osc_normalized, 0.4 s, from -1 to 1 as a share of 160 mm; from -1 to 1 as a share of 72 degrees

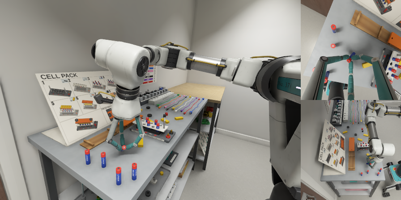R 502 49 46, 21 -21 -96, -28 -95 15, 10, tips 0 -13 199, 7 4 198, -12 7 199. Base. Camera 278 393 325, 35 -90 -27, -93 -37 5

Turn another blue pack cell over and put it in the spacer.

[0.028, -0.184, -0.106, -0.223, -0.220, 0.000, 1.00, 0.000, 0.000, 0.000, 0.000, 0.000, 0.000, 0.000, 0.000, 0.000, 0.000, 0.000, 0.000]
